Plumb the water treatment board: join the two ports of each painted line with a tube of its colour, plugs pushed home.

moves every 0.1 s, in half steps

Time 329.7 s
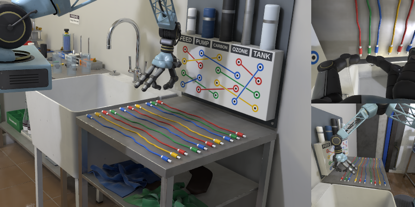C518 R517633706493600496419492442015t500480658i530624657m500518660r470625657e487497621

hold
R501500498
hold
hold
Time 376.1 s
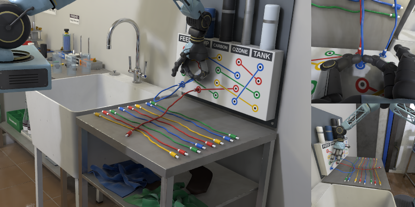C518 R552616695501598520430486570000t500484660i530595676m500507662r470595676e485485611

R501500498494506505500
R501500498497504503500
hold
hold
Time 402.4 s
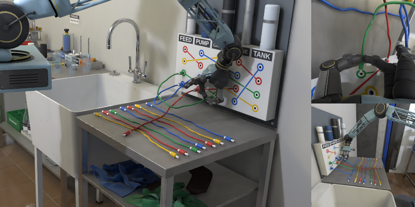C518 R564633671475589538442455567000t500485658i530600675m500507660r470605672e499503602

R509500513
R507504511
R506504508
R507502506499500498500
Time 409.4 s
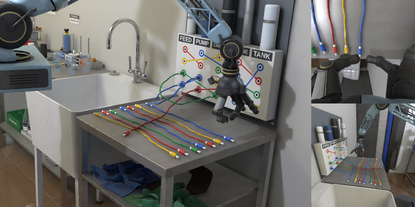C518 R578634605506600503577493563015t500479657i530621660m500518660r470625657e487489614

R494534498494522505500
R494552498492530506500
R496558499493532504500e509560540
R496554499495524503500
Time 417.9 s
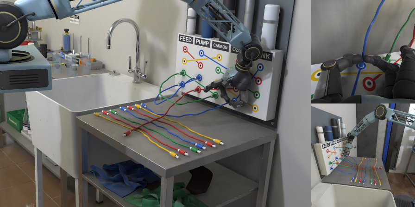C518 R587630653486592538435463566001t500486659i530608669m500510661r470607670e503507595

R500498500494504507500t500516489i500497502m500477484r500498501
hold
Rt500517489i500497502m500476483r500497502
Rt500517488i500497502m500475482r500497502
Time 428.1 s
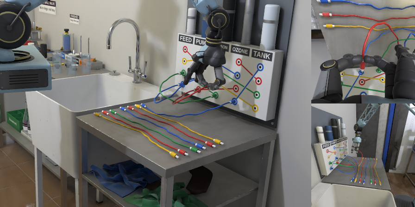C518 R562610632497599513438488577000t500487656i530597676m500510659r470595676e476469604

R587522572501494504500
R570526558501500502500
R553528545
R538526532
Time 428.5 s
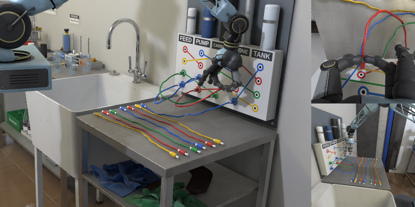C518 R577614644494599513435486575000t500487656i530597676m500510659r470595676e487487609

R526522524
R513512512
hold
hold
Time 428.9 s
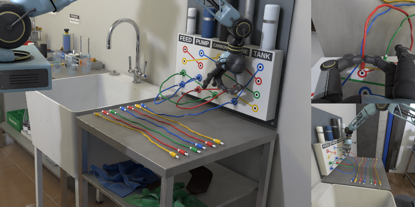C518 R582618649494599514435486575000t500487656i530597676m500510659r470595676e490492611

hold
R505498506
R510496509
R510500509
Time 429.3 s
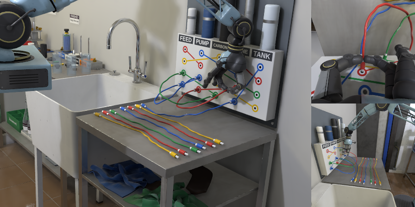C518 R583617650495599514435486575000t500487656i530597676m500510659r470595676e490493611

R508504507
R507506506e501512511
R507504506
R504500507
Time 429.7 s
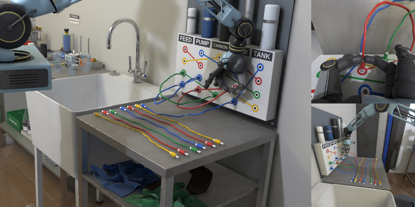C518 R585619651495599514435486575000t500487656i530597676m500510659r470595676e491495613

R505496506
R505496506
hold
R503498503
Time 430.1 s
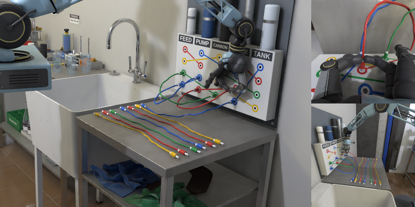C518 R585618652495599514435486575000t500487656i530597676m500510659r470595676e491496613

hold
hold
R501494504501500498500
R501488504503500497500
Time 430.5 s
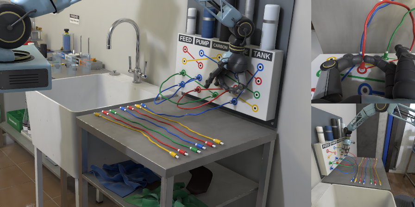C518 R585618652496599515435486575000t500487656i530597676m500510659r470595676e491495613

R502488507504498495500
R507492506506494493500
R510492509509490490500
R511490512512488487500t500521486m500469476
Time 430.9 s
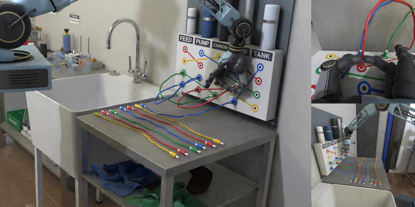C518 R586618652500598519431486571000t500486657i530597676m500509659r470595676e490492610

R512488516509492490500
R516488517
R514492515
R511494512
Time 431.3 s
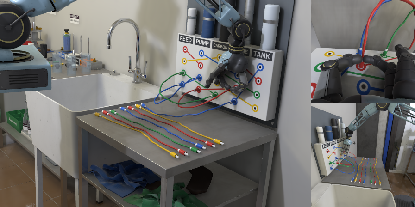C518 R586617653501598522430486570000t500486658i530597676m500509659r470595676e491492609

R512496514
R511498512
R506498508501498498500
R501498502498500501500
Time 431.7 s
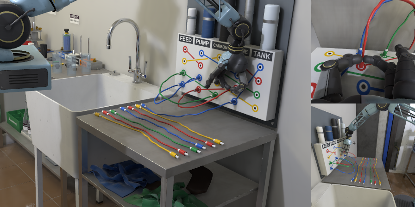C518 R586617653501598521429486570000t500486658i530597676m500509659r470595676e491491609

R500500500494504505500
R496502499494508505500
R496502499497506503500
hold
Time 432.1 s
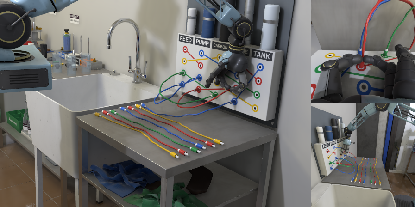C518 R586617653499598518433486573000t500486658i530597676m500509659r470595676e490493611

hold
hold
Rt500515490i500507496m500477484r500506497
Rt500503496i500519488m500494495r500511495
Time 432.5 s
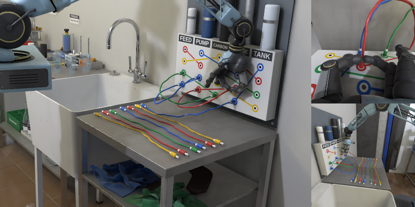C518 R586618653499598518433486573000t500486658i530600674m500509659r470597675e491493611

Rt500494500i500519488m500507501r500526484
Rt500493500i500516489m500509501r500517489
Rt500493500i500513490m500510501r500516488
Rt500496501m500506501r500510492
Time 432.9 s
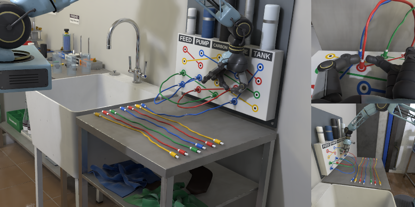C518 R586618653499598518433486573015t500480658i530622660m500518660r470619661e490493611

Rt500499500m500502500
Rm500499500r500503497
R497500497m500499500
R493498494
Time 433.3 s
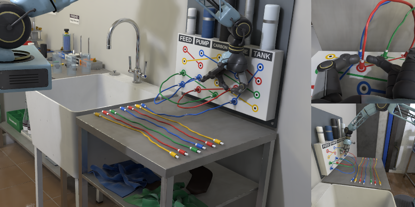C518 R585618652499598518433486573016t500479658i530625657m500518660r470624657e490492610

R487494488
R480486482
R467468471
R451450460498498501500
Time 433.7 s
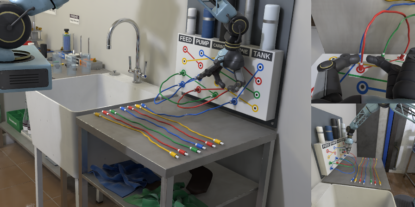C518 R580613647499598518433486573016t500479658i530625657m500518660r470624657e487485608

R431450444496498501500e448418485
R415464429492500500500
R409480421490506499500
R408494416492510500500
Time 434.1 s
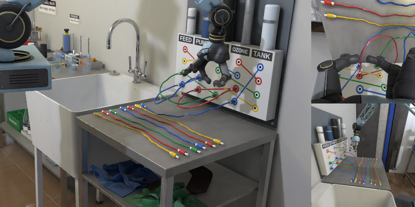C518 R561606632501599513434491575016t500479658i530625657m500518660r470625657e475467604

R412506409493520502500e451444481
R418514405493532502500
R422522404495542503500
R429530402497550503500
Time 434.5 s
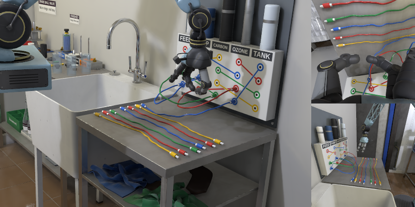C518 R544610611503599509456493590016t500479658i530625657m500518660r470625657e465456598

R444536402499560504500e493490488
R460542409499568504500e505502497
R479544423499572504500e517516505
R497544434499574504500
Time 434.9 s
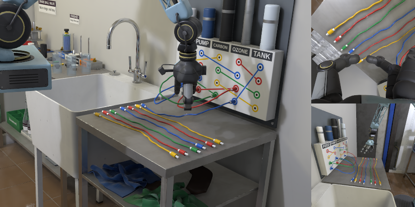C518 R536620592505600507508492599016t500479658i530625657m500518660r470625657e466455596

R511544449499574504500
R526544462499572504500
R551544484499570502500
R574540505500566500500e539570558
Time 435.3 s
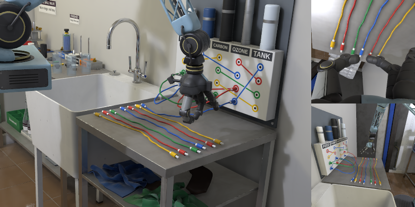C518 R545629586506600504559493580016t500479658i530625657m500518660r470625657e474465602

R590530533500550500500e533576566
R595520553500532500500e528572560
R582512554500520500500e522560546
R565508542501512498500e516546532
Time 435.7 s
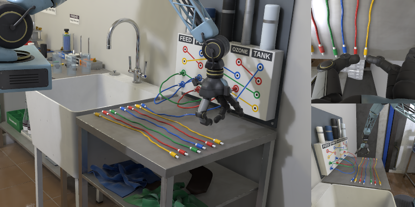C518 R564633596506600503577494564016t500479658i530625657m500518660r470625657e481481615

R537504523501506498500
hold
hold
R498498499
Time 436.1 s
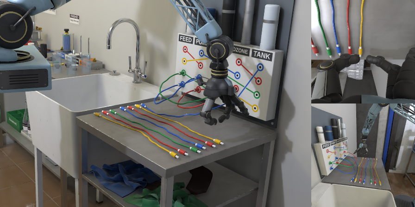C518 R566634598506600503578493563016t500479658i530625657m500518660r470625657e482484617

R500502500501502498500
R498520499500518500500
R496538499497536503500
R496552499495546503500
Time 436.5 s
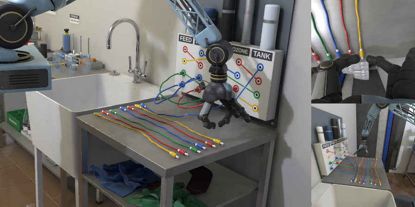C518 R566638598506600501586494551016t500479658i530625657m500518660r470625657e482488620

R494556498495546503500
R494550498498532501500e510550530
R498544499499516502500
R500536500500506500500
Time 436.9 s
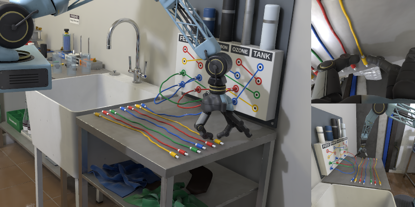C518 R565650597503600498596498528016t500479658i530625657m500518660r470625657e485499626

R499528498
R498514499
hold
R500504500
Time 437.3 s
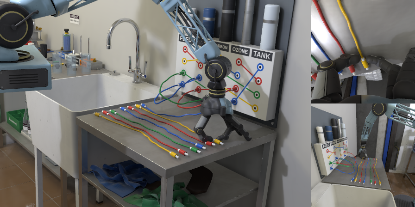C518 R565652597503600498596497528015t500480657i530625657m500518660r470625657e486501626

hold
hold
Rt500503501m500496500
R498504499t500504500m500495500
Rt500504500m500495500
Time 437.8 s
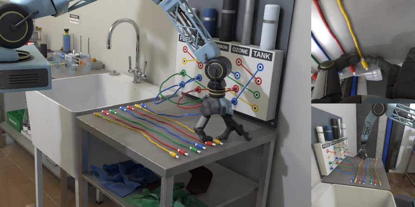C518 R565652597503600498596498528012t500481658i530625657m500516660r470625657e486501626

Rt500504500m500495500
Rt500499500m500499500
Rt500508496i500498502m500486492r500497503
R500500500t500516491i500494505m500475483r500494505
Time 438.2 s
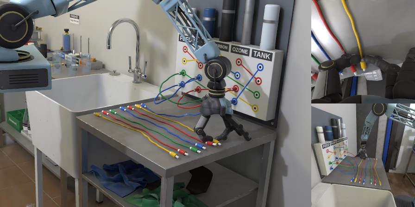C518 R565652597503600498596498528006t500482657i530624657m500511659r470624657e486501626

R500492500t500521487i500491508m500470477r500493506
R500482500t500520488i500492507m500472479r500492506
R501472498t500520488i500492506r500492506
R501460498t500517490i500492505m500474481r500492506
